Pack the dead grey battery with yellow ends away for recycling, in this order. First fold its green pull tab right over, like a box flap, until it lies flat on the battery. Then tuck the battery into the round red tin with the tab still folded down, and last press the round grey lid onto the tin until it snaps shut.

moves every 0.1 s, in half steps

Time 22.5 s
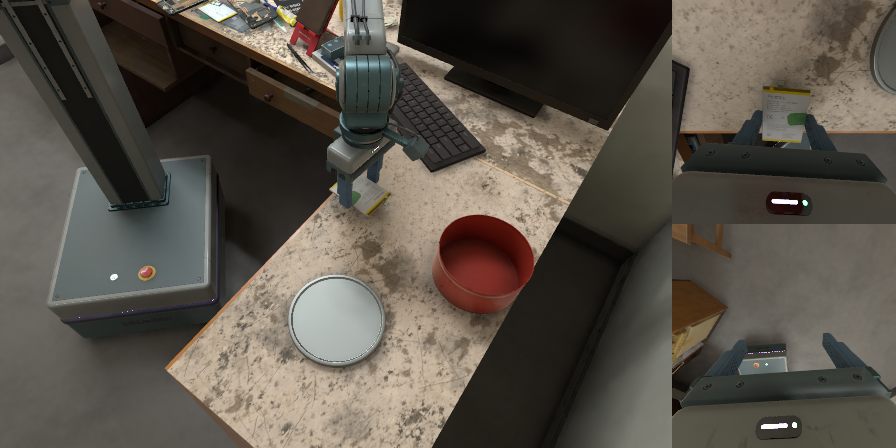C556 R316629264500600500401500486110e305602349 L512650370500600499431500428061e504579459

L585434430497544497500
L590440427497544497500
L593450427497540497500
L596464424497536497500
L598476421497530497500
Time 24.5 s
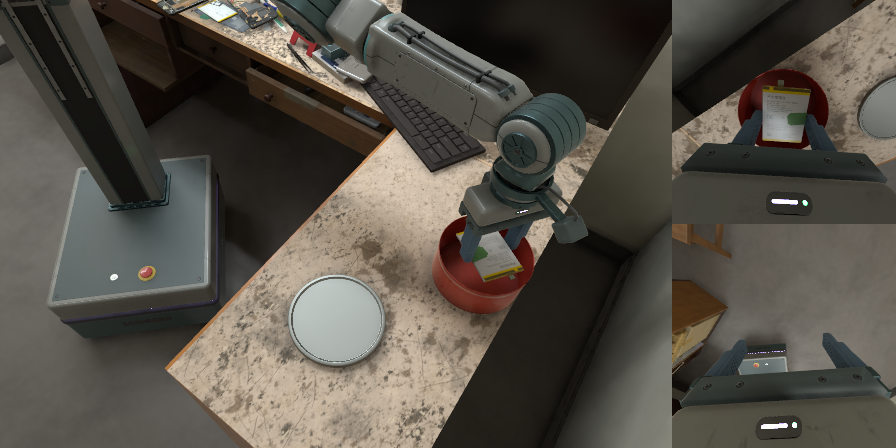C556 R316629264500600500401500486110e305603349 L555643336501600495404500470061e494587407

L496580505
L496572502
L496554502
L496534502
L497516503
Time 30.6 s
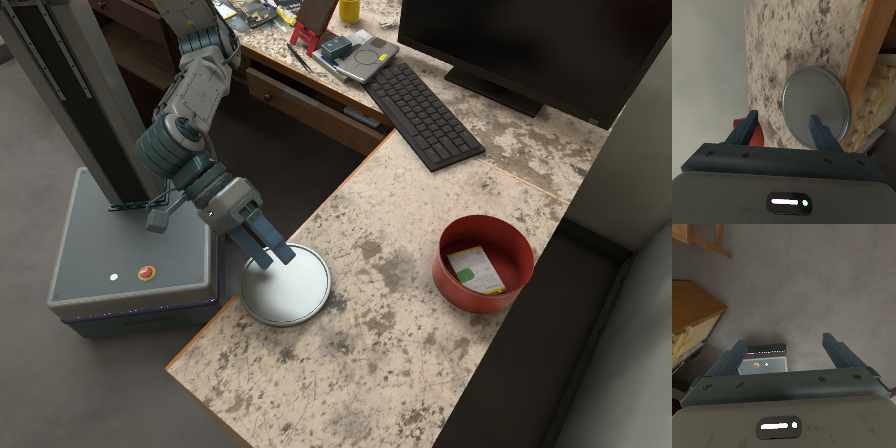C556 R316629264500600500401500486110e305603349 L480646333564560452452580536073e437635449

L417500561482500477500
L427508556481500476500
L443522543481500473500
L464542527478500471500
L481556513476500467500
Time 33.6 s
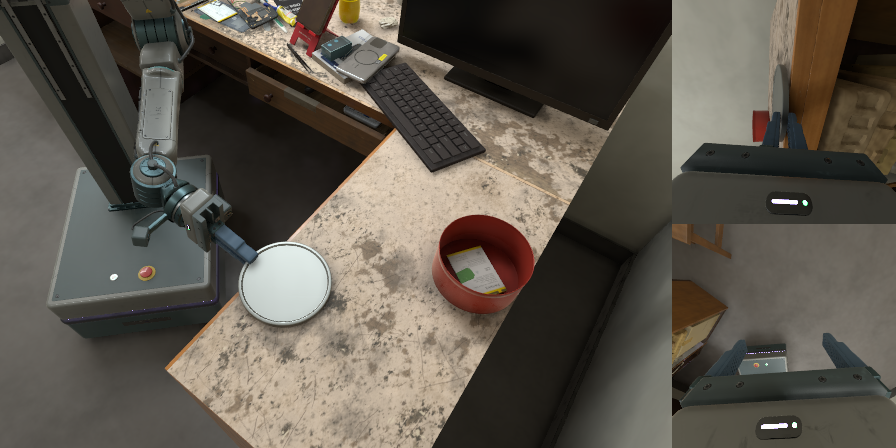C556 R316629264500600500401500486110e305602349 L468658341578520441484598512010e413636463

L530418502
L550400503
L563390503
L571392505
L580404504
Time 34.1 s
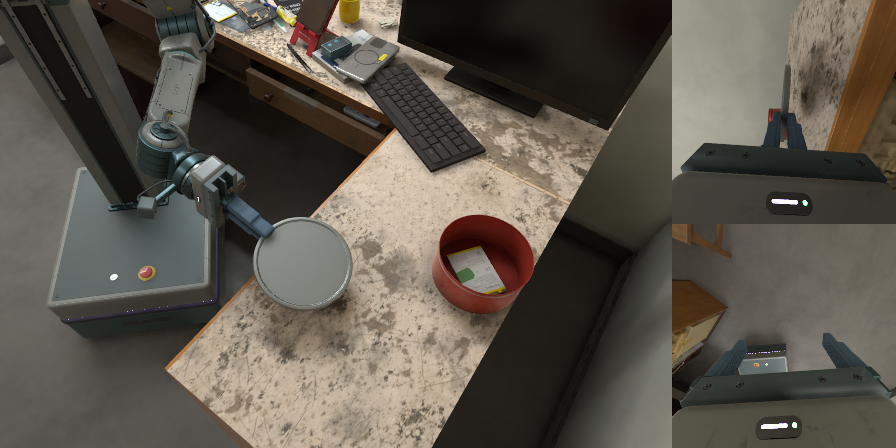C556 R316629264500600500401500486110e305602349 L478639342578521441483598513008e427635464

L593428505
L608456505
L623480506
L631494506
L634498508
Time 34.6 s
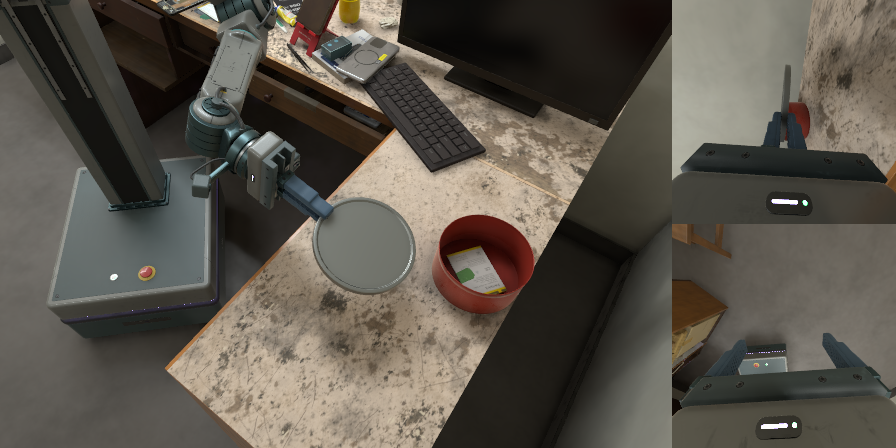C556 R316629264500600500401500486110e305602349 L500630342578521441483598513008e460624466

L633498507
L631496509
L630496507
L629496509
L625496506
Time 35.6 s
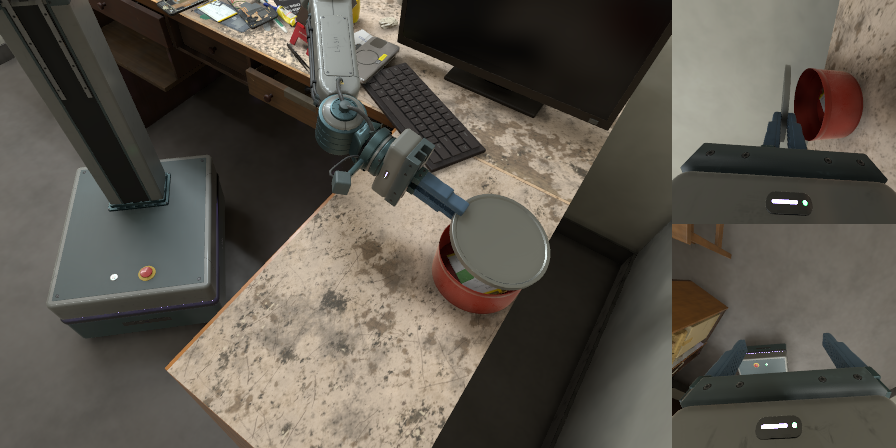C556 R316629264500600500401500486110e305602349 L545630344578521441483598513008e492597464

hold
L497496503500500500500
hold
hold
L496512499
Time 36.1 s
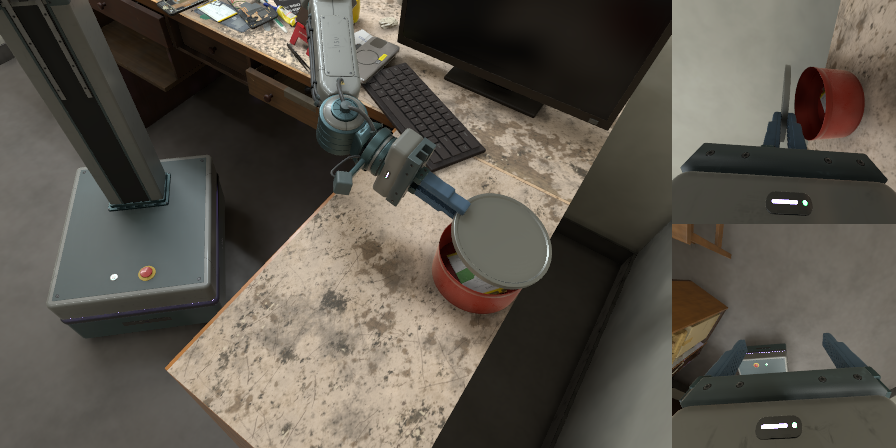C556 R316629264500600500401500486110e305603349 L545630344578521441483598512008e492597464

L494526498
L493534499
L493530502
L492518506
L489508509
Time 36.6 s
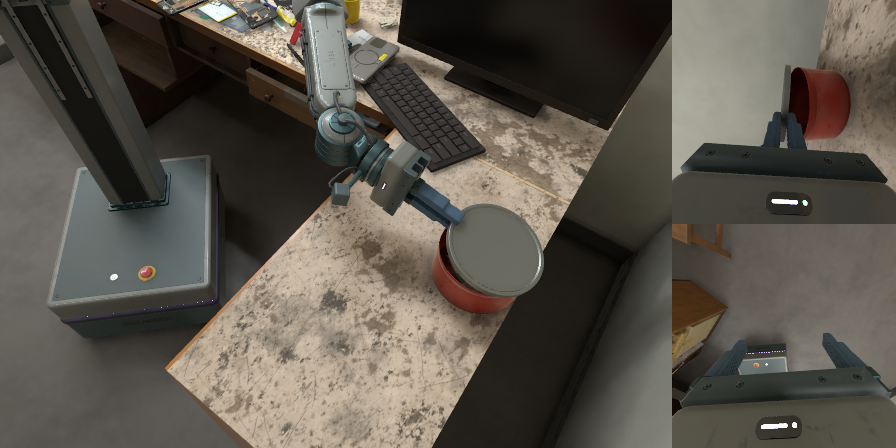C556 R316629264500600500401500486110e305603349 L544636344578521441483598512008e487603463

L485502511498500499500
L487502510498500496500
L488504508497500495500
L492506506495500493500
hold
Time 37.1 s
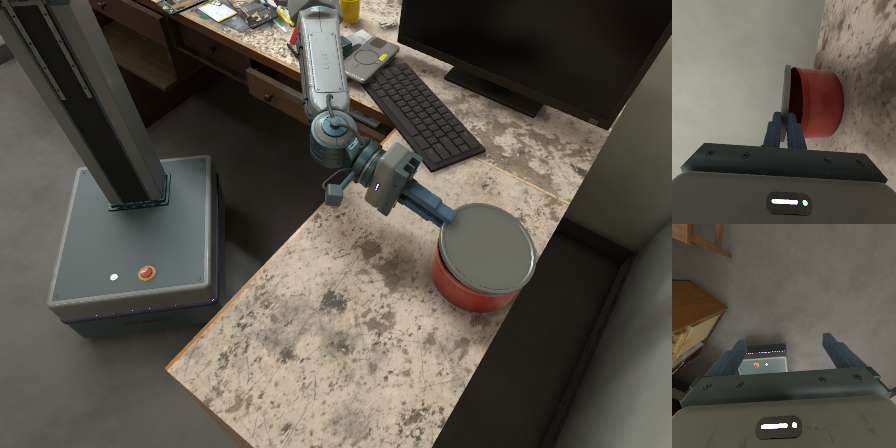C556 R316629264500600500401500486110e305603349 L542638345579518441486598511008e485605465

hold
hold
L497496503
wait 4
L497494503
hold
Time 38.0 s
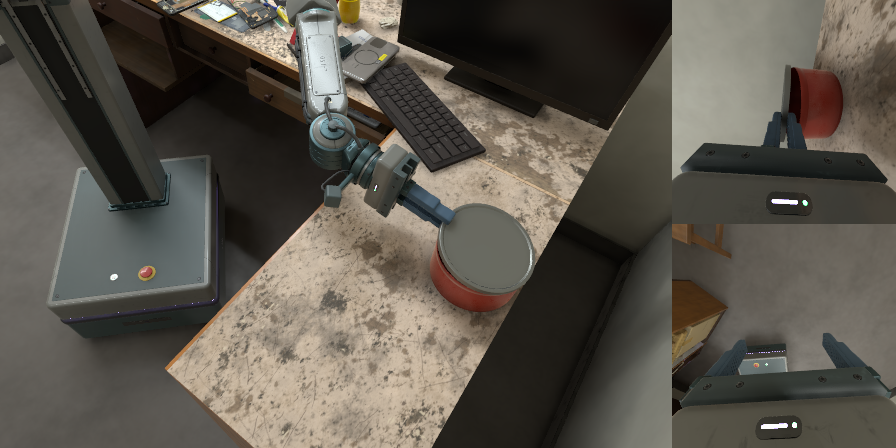C556 R316629264500600500401500486110e305602349 L542638346579517441487599510008e485605465

hold
hold
L497496503500500500510
L497496503500500500508
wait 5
L493496505
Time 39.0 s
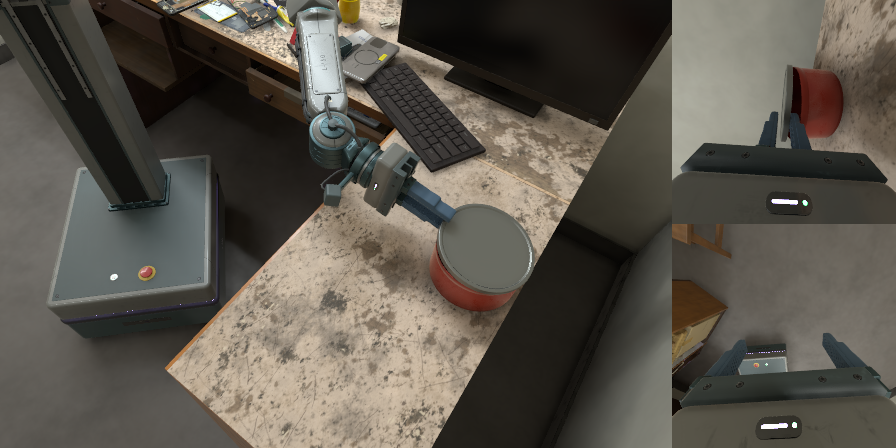C556 R316629264500600500401500486110e305602349 L542638346579517441487599510016e485605465

L488496508
L487502510
L488508508
L491516508
L491518508
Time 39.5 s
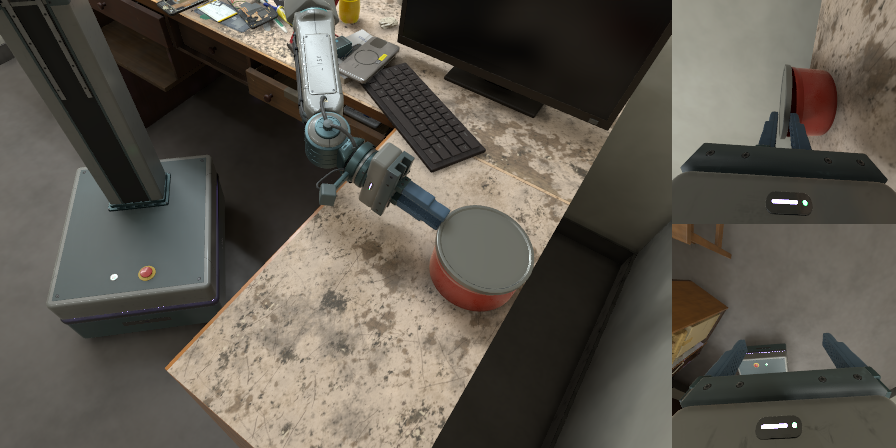C556 R316629264500600500401500486110e305602349 L540640347579517441486599510016e484606466

L484508513
L475496518
L477490518
hold
L493494505
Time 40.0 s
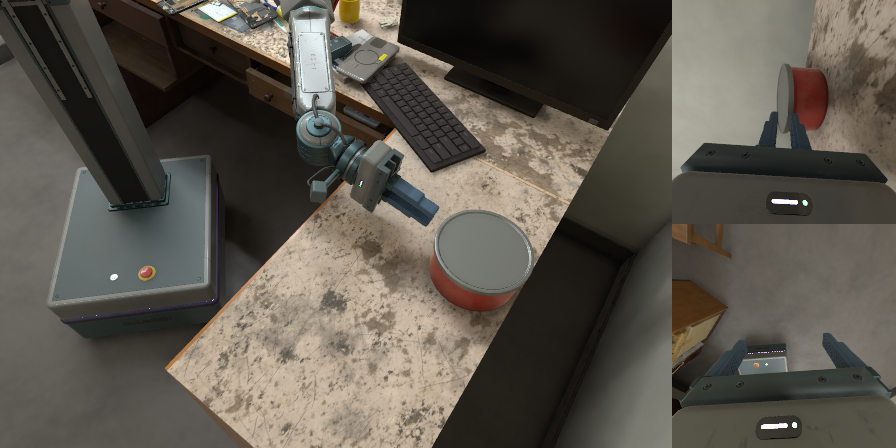C556 R316629264500600500401500486110e305602349 L537640350579517441487599510016e483606469

hold
hold
hold
L502480501513500519483
L506470500527500536500
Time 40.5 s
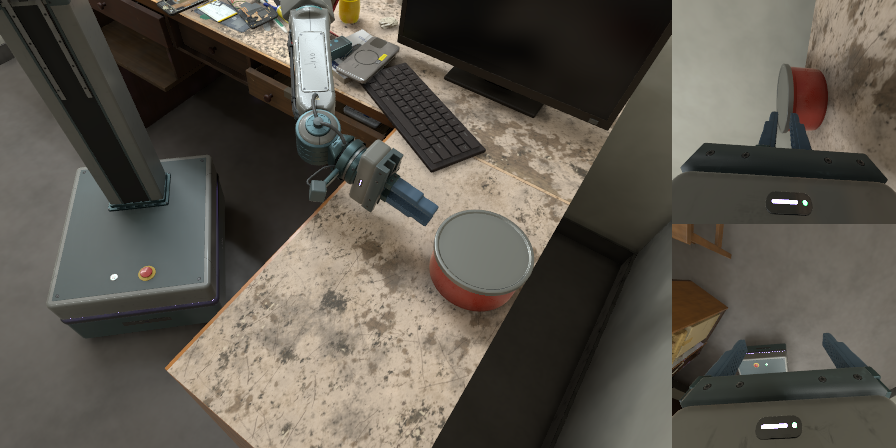C556 R316629264500600500401500486110e305603349 L537640350579519441484598511016e484605469

L519466487540500552500
L532478475545500556500
L549488460545500559500
L561496452545500559500
L565498450544500560500
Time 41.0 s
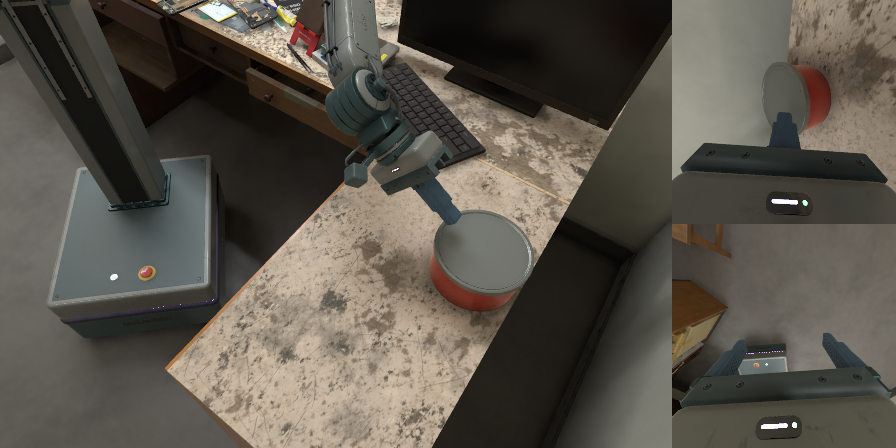C556 R316629264500600500401500486110e305602349 L545636344563563454450578538000e500587459

L562498451540500558500
L545508459533502548500
L529518469523502535500
L511528483513502519500
L504528495
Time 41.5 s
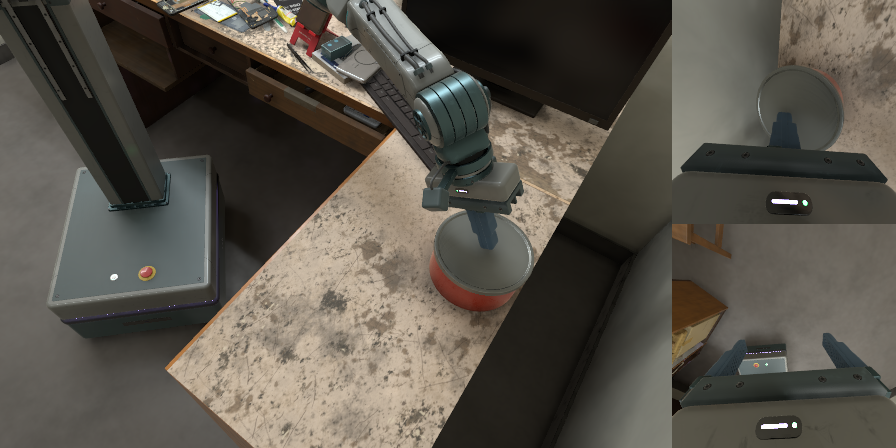C556 R317629264500600500401500486110e305603349 L555639336539588471430548552000e498593436

L499520502
L497508503500500500500
hold
L499504502
hold
hold
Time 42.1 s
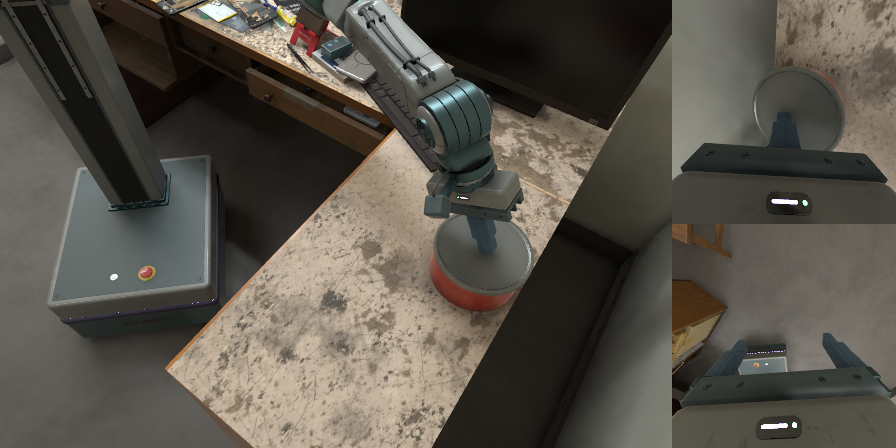C556 R316629264500600500401500486110e305603349 L555641336538588472430547553000e497594434

L499514502
L499524502
L499532502
L499538502
L499540502
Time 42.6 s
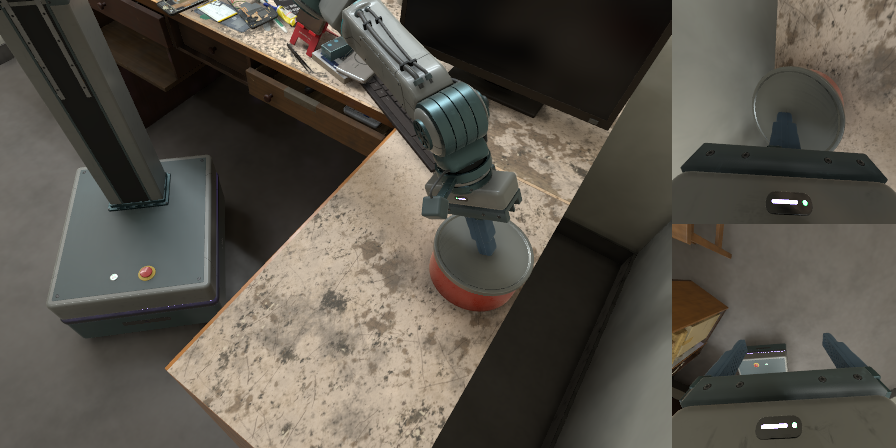C556 R316629265500600500401500486110e305602349 L555642336539587471430549553000e496595434

L499544502
hold
L499538502
L499528502
L499516502
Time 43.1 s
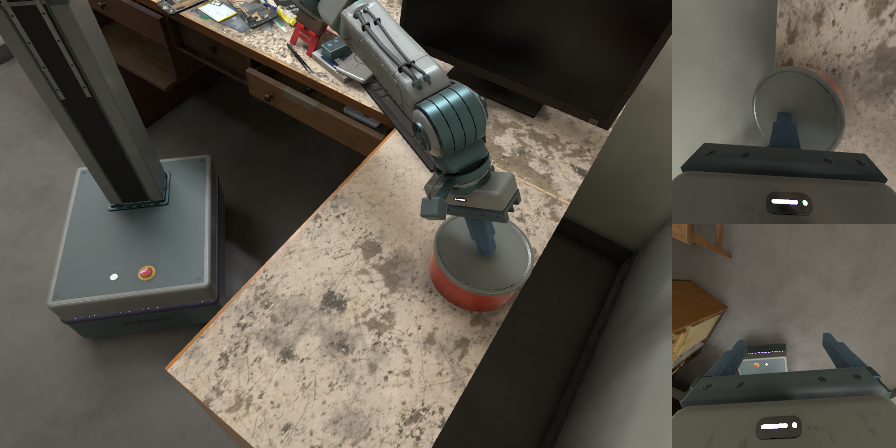C556 R316629264500600500401500486110e305602349 L556642336540587471431549553000e496595433

L499508502
L499502502
L499500502
hold
hold
hold
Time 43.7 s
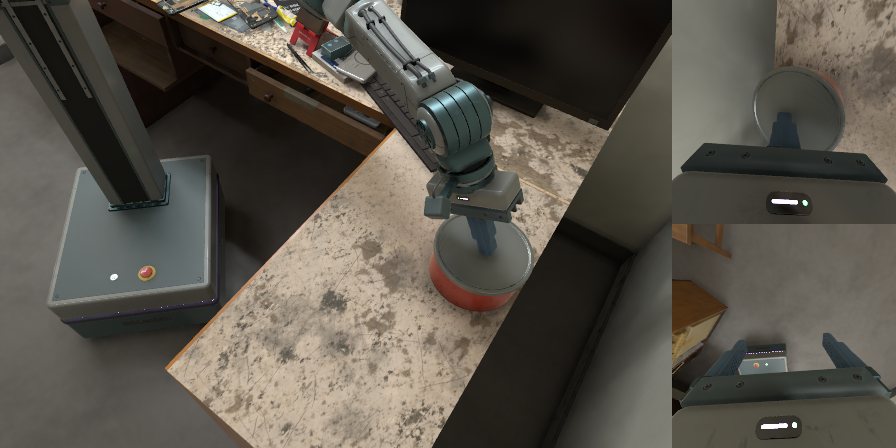C556 R316629264500600500401500486110e305603349 L556642336538588472430547553000e496594434

L495470503500500500540
L491440508500500500540
L472418524500500500540
L450416541498500499540
L427424559498500499540
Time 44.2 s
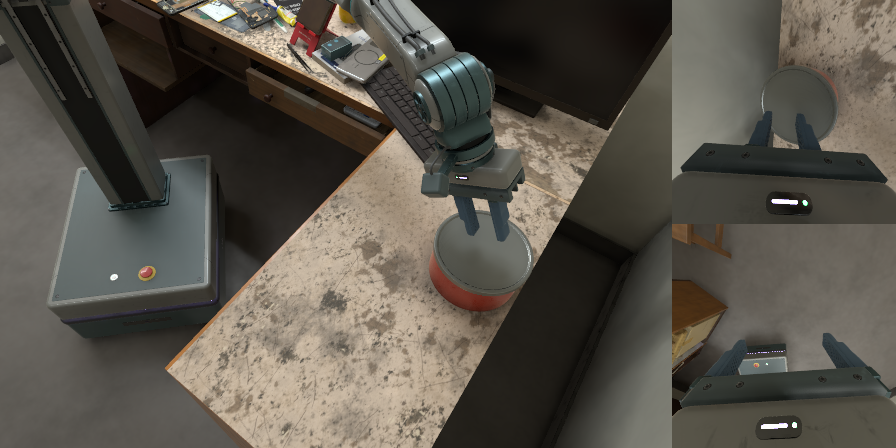C556 R317629264500600500401500486110e305603349 L552632339538588472430547553041e501588440

L418434564500500500540
L424450556502500501540
L439462545500500503529
L452470535
L459472533500500500500
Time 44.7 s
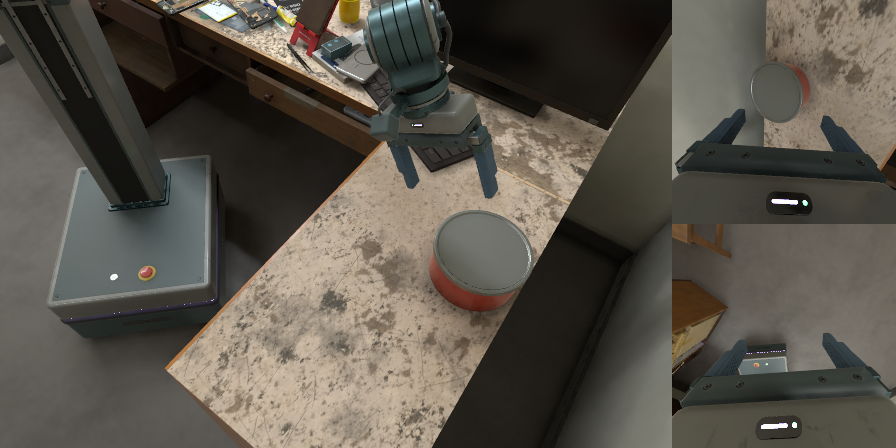C556 R316629264500600500401500486110e304602349 L538621349538588472430547553110e511562455

L461476527
L469484518502502501500e519372484
hold
hold
hold
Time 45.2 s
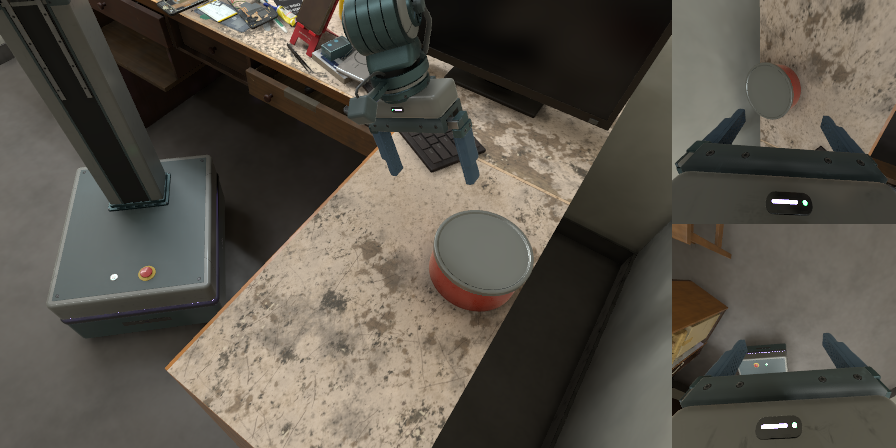C556 R316629264500600500401500486110e305603349 L533619352538588472430547553110e515540453

hold
hold
hold
hold
hold
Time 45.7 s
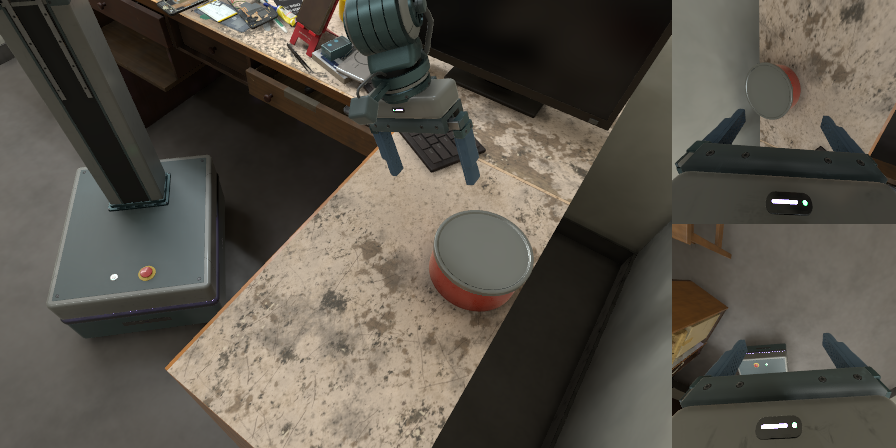C556 R316629264500600500401500486110e305603349 L533619352537588472430547554110e515540453

hold
hold
hold
hold
hold
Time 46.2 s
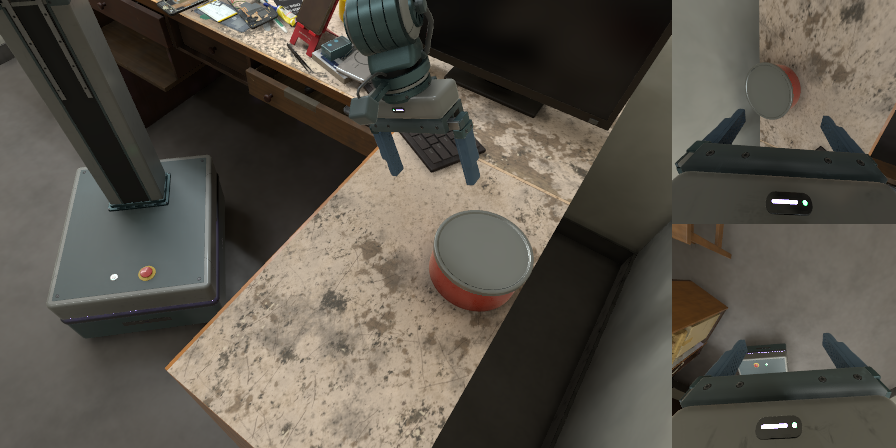C556 R316629264500600500401500486110e305603349 L533619352537588472430547554110e515540453

hold
hold
hold
hold
hold
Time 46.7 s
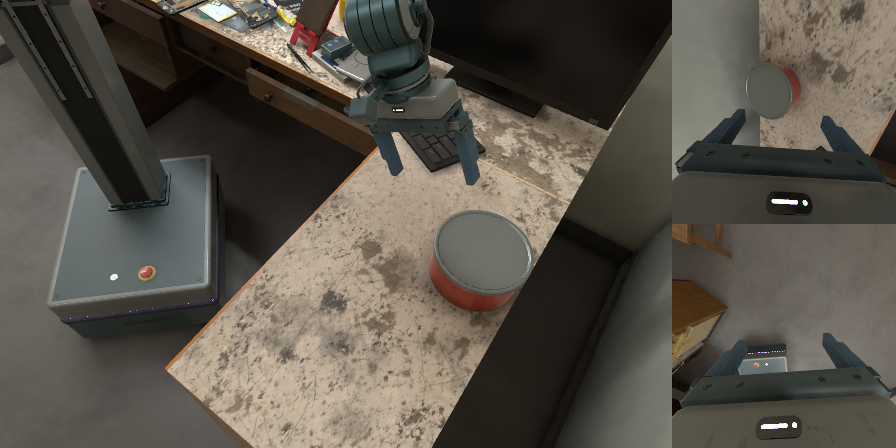C556 R316629264500600500401500486110e305603349 L533619352537588472430547554110e515540453

done
